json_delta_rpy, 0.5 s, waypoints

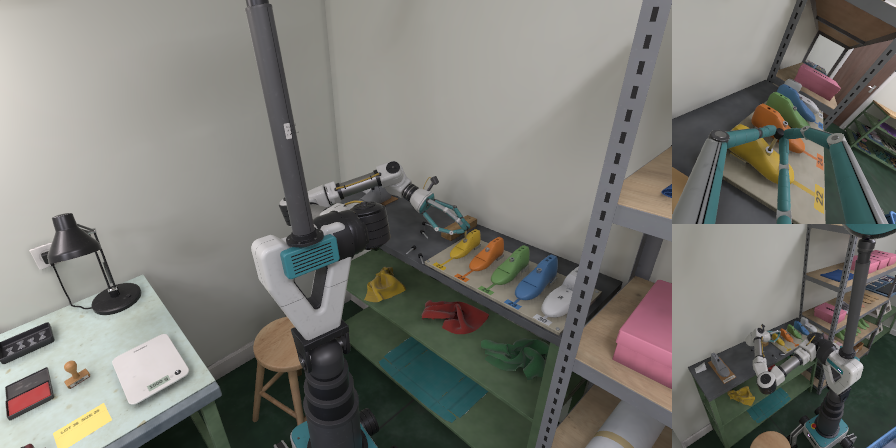R 100 -588 88, -89 -28 -35, -28 96 -5, 7, tips 0 -20 200, 6 2 198, -4 2 198. Base. Camera -764 304 813, 78 -39 -49, -49 -87 -9

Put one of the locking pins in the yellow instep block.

{"arm": {"position": {"x": 0.1, "y": -0.2, "z": -5.9}, "rotation": {"roll": -0.2, "pitch": -0.1, "yaw": 0.0}, "grip": 0.00, "thumb": {"thumb_x": 0.0, "thumb_y": 14.7, "thumb_z": -4.2}, "index": {"index_x": -6.9, "index_y": -11.4, "index_z": -4.6}, "middle": {"middle_x": 6.3, "middle_y": -10.8, "middle_z": -4.3}}, "base": {"forward": 0.0, "left": -0.1, "turn_left": 0.0}}
